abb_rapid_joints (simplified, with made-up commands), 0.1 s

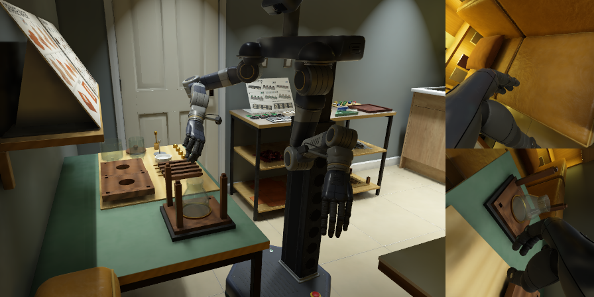R joints 45 72 -103 112 53 -43 -19, 441 -30 135, 45 -3 -89, 5 100 -1, 27, tips 15 26 124, 24 68 125, 6 68 126, -10 40 66, -22 39 59. L joints 84 -6 -8 123 17 -84 -27, 223 481 86, 0 0 -100, -70 -72 0, 96, tips 15 12 123, 21 -106 124, 4 -106 125, -13 -107 122, -28 -104 102. Torso joints 615. Base. Camera 810 1046 547, -41 -86 -32, -90 43 0
T_ROB_R: MoveAbsJ [44.8,72.0,-103.4,112.1,52.9,-42.6,-18.6], v10, fine, tool0;
T_ROB_R: g_MoveTo 27.3;
T_ROB_R: Set_thumb [15.0,25.7,124.2];
T_ROB_R: Set_index [24.0,68.2,125.3];
T_ROB_R: Set_middle [6.4,67.7,125.7];
T_ROB_R: Set_ring [-10.2,39.9,65.8];
T_ROB_R: Set_little [-21.7,39.4,59.1];
T_ROB_L: MoveAbsJ [83.7,-6.2,-7.6,123.2,17.1,-84.3,-27.2], v10, fine, tool0;
T_ROB_L: g_MoveTo 96.0;
T_ROB_L: Set_thumb [15.0,12.0,123.1];
T_ROB_L: Set_index [21.1,-105.7,124.2];
T_ROB_L: Set_middle [4.0,-106.2,125.3];
T_ROB_L: Set_ring [-12.6,-106.9,121.5];
T_ROB_L: Set_little [-28.2,-104.4,102.2];
Set_torso [614.7];
Set_base [0.0,0.0,0.0];

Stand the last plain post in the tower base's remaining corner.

T_ROB_R: MoveAbsJ [45.8,76.6,-103.6,104.2,76.6,-40.2,-32.9], v400, fine, tool0;
T_ROB_R: g_MoveTo 27.8;
T_ROB_R: Set_thumb [14.3,25.2,124.2];
T_ROB_R: Set_index [24.0,68.1,125.3];
T_ROB_R: Set_ring [-10.3,40.6,66.2];
T_ROB_R: Set_little [-21.0,39.5,58.5];
Set_base [0.1,0.0,0.0];
